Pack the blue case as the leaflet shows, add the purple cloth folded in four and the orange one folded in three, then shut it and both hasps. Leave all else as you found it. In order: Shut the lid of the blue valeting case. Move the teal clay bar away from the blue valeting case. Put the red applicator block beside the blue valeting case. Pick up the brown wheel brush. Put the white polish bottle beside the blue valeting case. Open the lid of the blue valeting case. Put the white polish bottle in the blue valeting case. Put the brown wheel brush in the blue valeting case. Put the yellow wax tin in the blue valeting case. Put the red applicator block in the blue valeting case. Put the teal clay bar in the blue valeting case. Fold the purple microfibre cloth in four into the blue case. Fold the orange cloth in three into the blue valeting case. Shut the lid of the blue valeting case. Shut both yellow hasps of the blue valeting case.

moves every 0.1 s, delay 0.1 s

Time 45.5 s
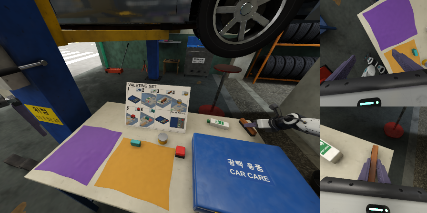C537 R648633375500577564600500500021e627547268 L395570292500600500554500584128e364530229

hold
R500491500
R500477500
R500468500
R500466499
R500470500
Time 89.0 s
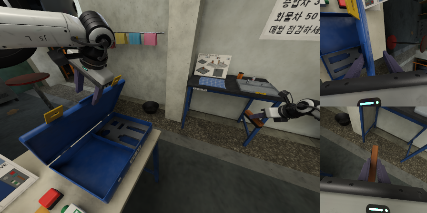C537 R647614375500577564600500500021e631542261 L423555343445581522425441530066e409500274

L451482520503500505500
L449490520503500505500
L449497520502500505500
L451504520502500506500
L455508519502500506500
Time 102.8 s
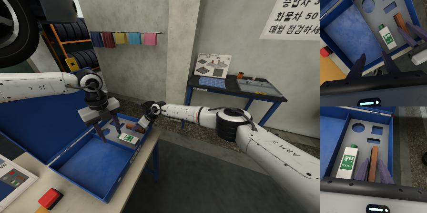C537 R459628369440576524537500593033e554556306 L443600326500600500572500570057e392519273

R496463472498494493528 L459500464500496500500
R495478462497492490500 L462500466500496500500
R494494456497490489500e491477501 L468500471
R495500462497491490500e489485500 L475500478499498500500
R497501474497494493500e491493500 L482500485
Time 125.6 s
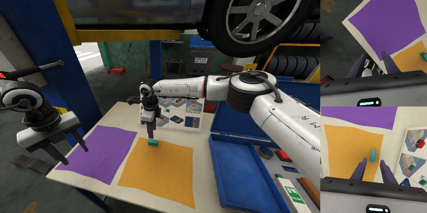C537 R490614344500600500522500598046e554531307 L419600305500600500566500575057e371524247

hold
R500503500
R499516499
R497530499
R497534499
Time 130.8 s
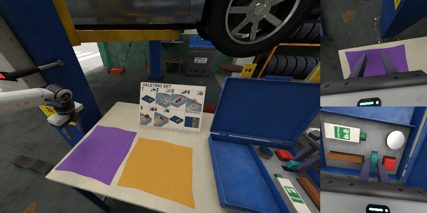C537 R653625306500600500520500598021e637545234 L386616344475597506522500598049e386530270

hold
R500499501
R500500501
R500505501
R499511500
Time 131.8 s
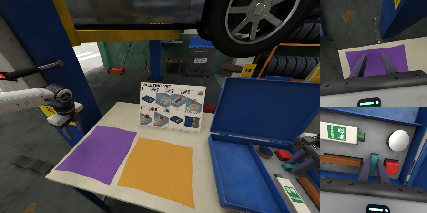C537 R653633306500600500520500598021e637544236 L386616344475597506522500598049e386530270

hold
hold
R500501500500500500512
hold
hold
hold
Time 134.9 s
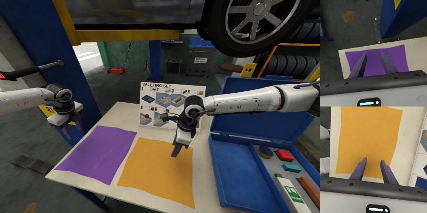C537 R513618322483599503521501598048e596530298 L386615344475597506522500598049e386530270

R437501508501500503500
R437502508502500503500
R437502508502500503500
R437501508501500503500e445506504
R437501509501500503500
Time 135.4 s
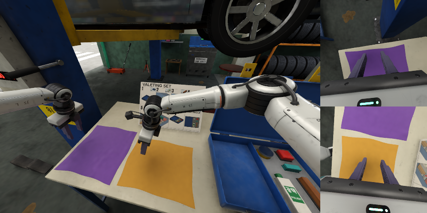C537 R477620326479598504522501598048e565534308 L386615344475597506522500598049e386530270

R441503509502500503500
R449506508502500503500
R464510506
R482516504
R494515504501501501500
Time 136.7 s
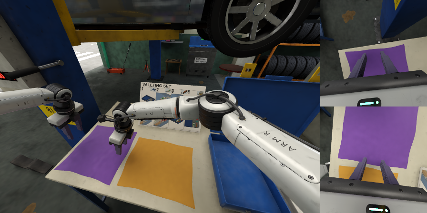C537 R450627330475597506522500597048e536543304 L386615344475597506522500598049e386530270

hold
hold
R500507500 L500515501
R500514500 L500530501
R499517500 L500536500
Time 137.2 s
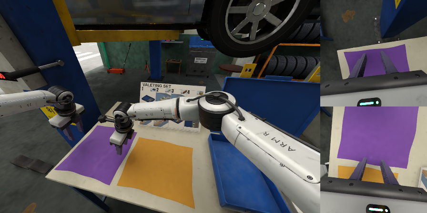C536 R450628330475597506523500597048e536543304 L386620344475597505522500598049e386531270

R499515501 L499535500
R500514500 L499529500
R500512500 L500522500
R500510500 L501517500
R500510500 L500513500
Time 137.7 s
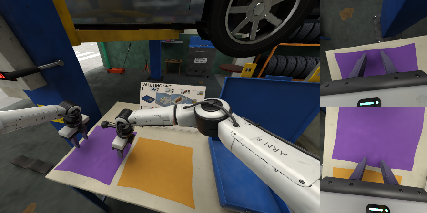C537 R450636330475597506522500597048e535548303 L385636344475597505522500598049e388540273

R500506500
L500502500
R500502500500500500490 L500502500500500500490
R500502500500500500490 L500502500500500500490
R500502500500500500490 L500502500500500500490
hold
R501502500500500500490 L500502500500500500490
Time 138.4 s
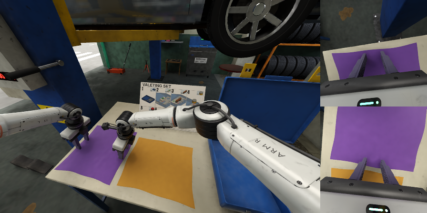C536 R449638330475597506522500597039e534550303 L385638344475597506522500598046e389542274

R501502501500500500490 L500502500500500500490
R500502501500500500490 L499502500500500500490
R500502500500500499490 L499502500500500500490
R500502500500500499490 L499502500500500500490
R500502500500500500491 L500502500500500500490
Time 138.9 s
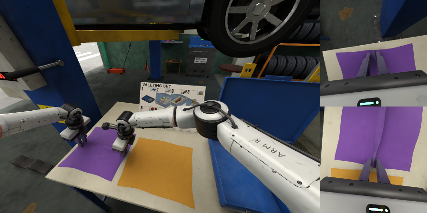C537 R449638330475597506522500597019e534550303 L385638344474597506522500598019e389542273

R501502501500500500495 L500502500500500500492
R501502501500500500495 L500502499499500500495
hold
hold
L499502500500500500500
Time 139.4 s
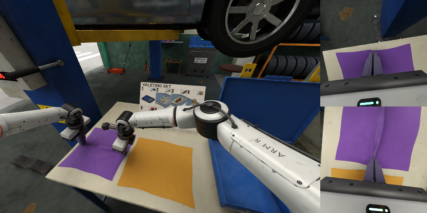C536 R449638330474597506522500598003e534550303 L385638345475597506522500598003e389542274

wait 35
R500501500 L499501499
R500499500 L499499499
R500497500 L500497500
L500497500
hold
hold
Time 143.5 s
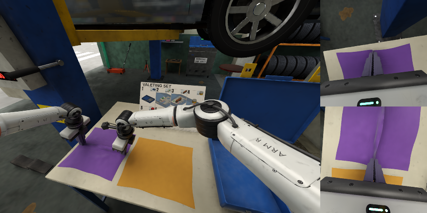C537 R450637330475597506522500598003e534549303 L385637344475597506522500598003e389541273

hold
R501483504 L501483504
R502466507 L501466507
R502458508 L502458508
R502457508 L502457509
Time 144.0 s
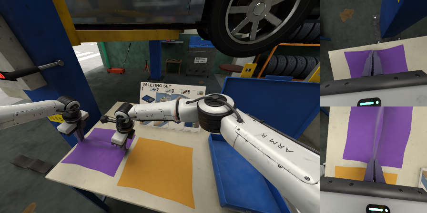C537 R450627332475597506522500598003e536545304 L386627346475597506522500598003e388538273

R503456511 L503456512
R503457514 L503457514
R504459517 L504458517
R504462518 L504462517
R502476509 L502476509
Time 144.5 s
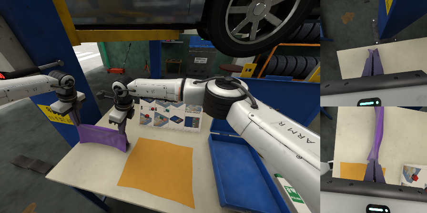C537 R452603340474597506522500598003e537534305 L388603354475597506522500598003e393529275

R499492497 L499492498e500491498
R496507486 L496508486e487495489
R495518478 L494518477
R494522473 L494522473
R494521472 L494521472
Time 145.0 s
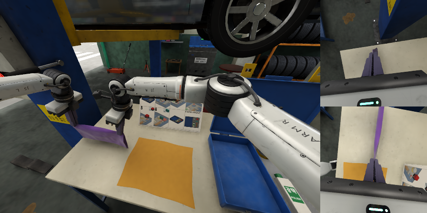C537 R451604334475597506522500598003e538532304 L386604348474596506522500598003e390526273

R494522472 L494521472
R494523473 L494523474
R495524475 L494525475
R495525475e494504498 L495525475
R495525475e492506498 L495524476e488506484
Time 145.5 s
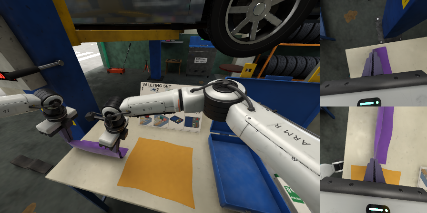C537 R447617319475597506522500597003e537535305 L383617333474596506522500598003e379529262

R495524476 L494525476
R494525476 L495525476
R495526477 L495526476
R496522481 L496521481
R497516485 L497517485
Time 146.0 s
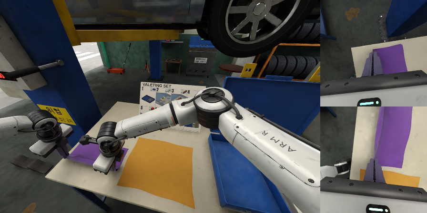C537 R444631305475597506522500598003e533540303 L380631320474596506522500598003e373533253

R499509491 L498509492
L499502498
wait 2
R500500501500500500529 L500500500500500500529
hold
R500500500
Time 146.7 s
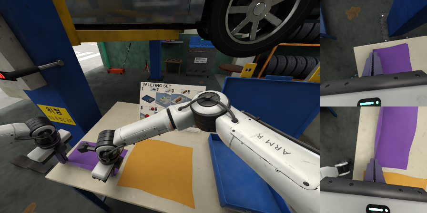C537 R444634303475597506522500598003e531542302 L379634317475597506522500598003e371535251

hold
hold
hold
hold
hold
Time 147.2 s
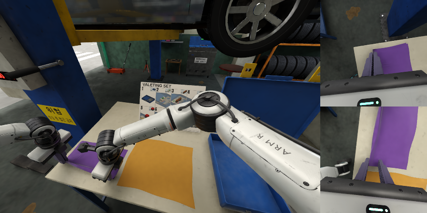C537 R444634303475597506522500598032e531542302 L379634317475597506522500598006e371535251

hold
hold
R499494496
R497485488
R497474485 L499495496
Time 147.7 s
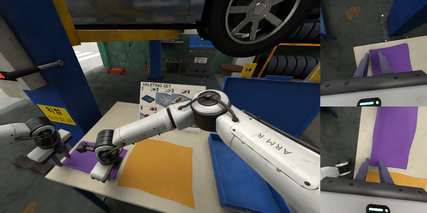C537 R443632301475597506522500598032e531542302 L379634317474597506522500598032e371535251

R499465488 L497486488
R514466499498502498500 L497476486
R538478510497506495500 L498469488
R556490519496509493500 L503469494498506499540
R562497521496509492500 L512476500495516498540
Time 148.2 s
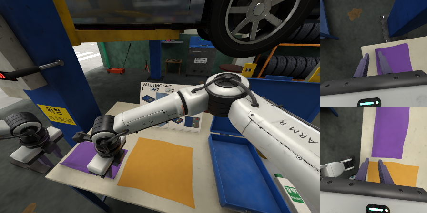C537 R454617301479598505528501596032e537531304 L378623311475597506524500597032e368532243

R563501522496509492500e542491506 L519486505493523498540
R563502522497510491500 L522496507493527497540
R560501520497510492500 L523502507493528497530
R554501518498508493500 L523504506493528497500
R543501515498506494500 L523503507494529496500
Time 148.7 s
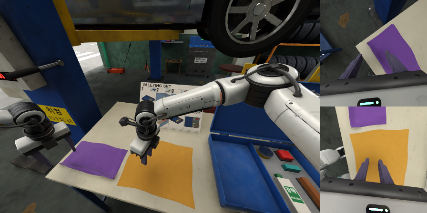C537 R488617312494600501545502589032e561527307 L389618314482598504566509575080e369530246

R532501511499505495500 L523503507495529496500
R519501507499503496500 L523503507496528496500
R508500503 L523503506496529496500
L523503506496529496500
L523502507497528496500
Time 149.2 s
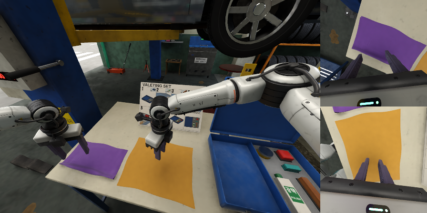C537 R500618316500600499551501586032e570526306 L402620318492600502596508527080e373531253

L521502506498527496500e507499511
L519502505498524496500
L515501505499519497500
L511502504500514498500
L507501502500508498500
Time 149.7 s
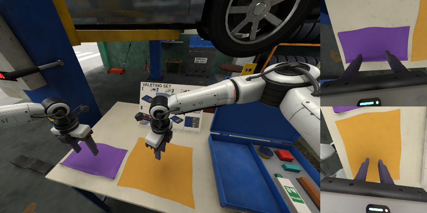C537 R500617316500600499551500586032e570526306 L413621321499600500599501483080e376531259

L503500500500503499500
hold
L500500500500500500500
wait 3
R500500499
hold
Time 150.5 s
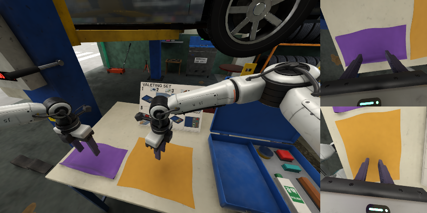C537 R500617316500600500551500586032e570526306 L414621321500600500598500478080e377531259

hold
hold
L499513501
L498526501500499500500
L498530501
L499528501500499500500
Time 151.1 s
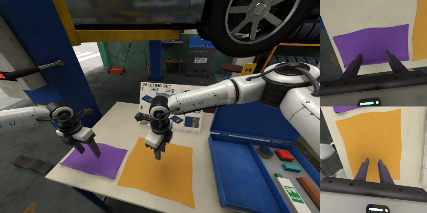C537 R500617316500600500550500586032e570526306 L414627321500600500598500479080e377534260

L499522501
L500516501
L500512500
L500510499
L499505500
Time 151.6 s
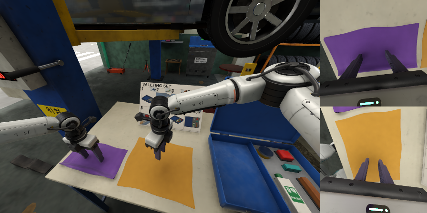C537 R500617316500600500551500586032e570526306 L413638322500600500598500479080e379539263

L499504500500500500490
R499501501 L499504500500500500490
L499504499500500500490
L500504499500500500490
R500500500 L500504499500500500490
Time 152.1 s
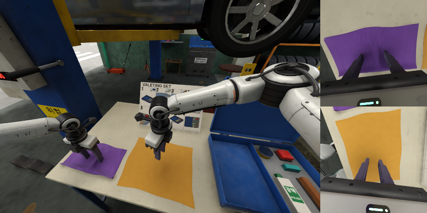C537 R500618316500600500551500586032e570526306 L413639322500600501598500479071e379539263

L499504499499500500490
L499504498499500500490
L499504498500500500490
L499504498500500500490
L499504498499500500490
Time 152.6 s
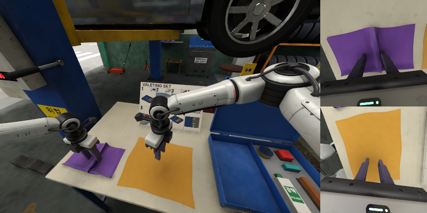C537 R500618316500600500550500586032e570526306 L413639322500600501598500479051e379539263

L500504499499500500490
L500504499499500500490
L499504498500500500490
L499504498500500500490
L499504498499500500490
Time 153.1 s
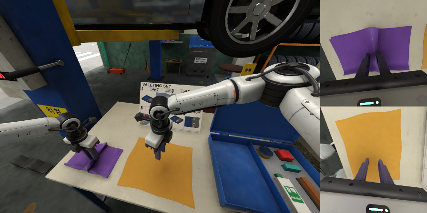C537 R500617316500600500551500586032e570526306 L413639322500600501598500479024e379539263

L500504498499500500490
L500504499500500500493
L500504499500500500493
L499504498
Le500499502
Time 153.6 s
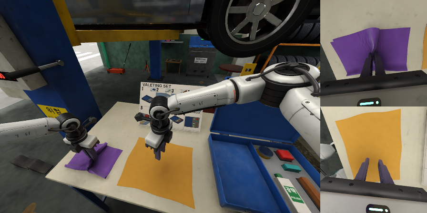C536 R500617316500600500551500586032e570526306 L413639322500600501598500479008e379539263

hold
hold
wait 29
L499501499
L499498499
L500498499
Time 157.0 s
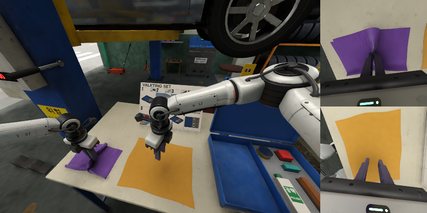C537 R500618316500600500551500586032e570527306 L413639322500600501598500479007e379539263

L500498499500500500495
L500499500
hold
hold
hold
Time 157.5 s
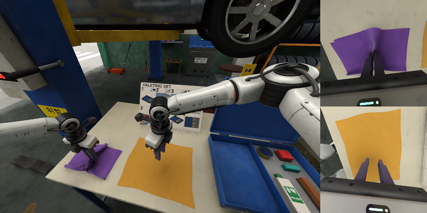C537 R500618316500600500550500586032e570526306 L413638322500600500598500479005e379539263

hold
hold
R502499500500501500500 L500497500
R513492502500503500500 L500482500
R525484504500505500500 L500466500
R536477505500507500500 L501456499
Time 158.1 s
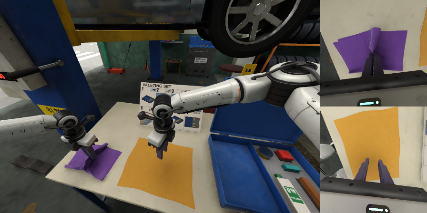C537 R504615316500600500553500585032e573526306 L413633322500600501598500479004e378537262

R541473505500508500500 L500453500
R539475505500508500500e536485483 L500452500e499479494
R533480504500507500500 L500452500e501479496
R525484503500505499500 L500452500499498500500e501481495
R517489502499503499500 L502453500499495500500
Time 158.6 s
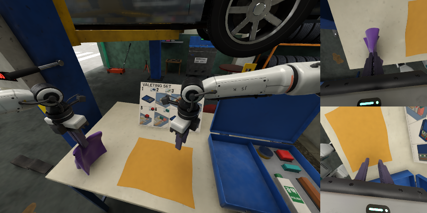C537 R524602319499600500565500576032e593518297 L413606322500600501598500480004e376526257

R508495501 L505459502499487500500
R503499501500501499500 L508467504500477500500
L510477505500472500500
R500500500500500500500 L511486505500469500500
L511489506500468500500e509489507
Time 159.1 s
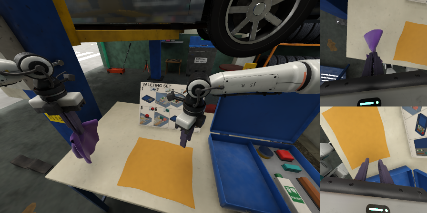C537 R527600320500600500566500575032e596517295 L417587323500600500598500517004e379518258

L511489506500468500500e510488507
L511489506500468500500e509490506
L511490505500468499500e509492507
L511490505500468499500e509491506
L512489505500468500500
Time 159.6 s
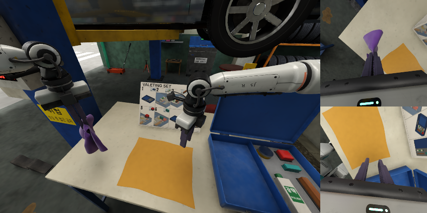C537 R527600319500600500566500575032e596517295 L424581326500600500570500571004e384513262

L512489505500468500500
L511489505500468500500
L511489505500468500500
L511489505500468500500
L511489506500468500500e512489504
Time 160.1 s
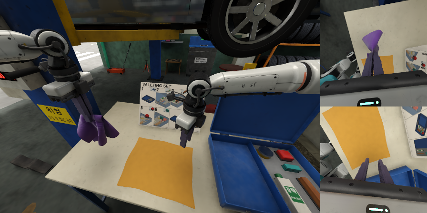C537 R527600319500600500566500575032e596517295 L430575329500600500515500599004e390508265

L511489506501468500500e513488504
L512489505501468500500e512489504
L511490505500469500500e512491504
L510490505500471500500e512492504
L509491504500475500500e510493503
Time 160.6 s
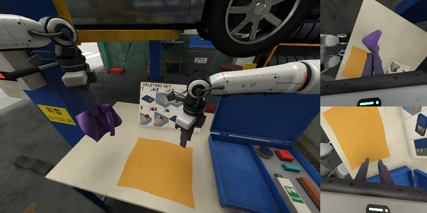C537 R527600320500600500566500575032e596517295 L436569332500600500456500590004e397502268

L507493503500481500500e508494502
L504496502500487500500e505496501
L502498501500493500500
hold
hold
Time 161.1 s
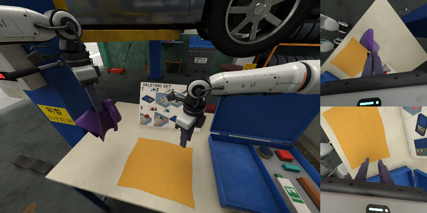C537 R527600319500600500566500575032e596517295 L439566333500600500434500575004e401500269

hold
hold
B500500496
B500500488
B500500479
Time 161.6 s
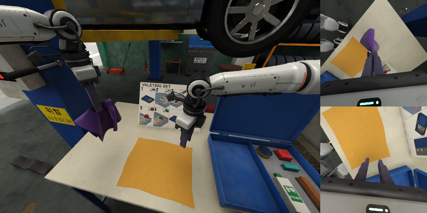C537 R527600319500600500566500575032e596517296 L439566333500600500434500575004e401500268

L501500500 B500500472
B500500465
L501500501 B500500457
R501500500 B500500450
B500500444
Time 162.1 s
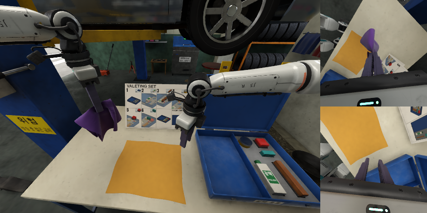C537 R527600319500600500566500575032e595517297 L439566334500600500434500575004e400500267

B500500438
B500500433
L501500500 B500500430
B500500426
B500500423
